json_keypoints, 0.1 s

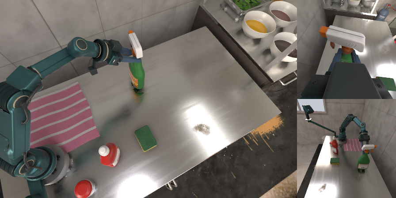R 475 177 1017, 77 3 -64, 4 -100 0, 30. Camera 303 -205 1551, 23 34 -91, 88 -47 4
{"arm": {"points": [382.7, 173.3, 1093.9, 473.8, 202.2, 1017.1, 475.9, 151.9, 1017.2]}}

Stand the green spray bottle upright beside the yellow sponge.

{"arm": {"points": [353.9, 144.9, 1094.8, 446.5, 150.0, 1018.0, 445.4, 129.7, 1018.0]}}
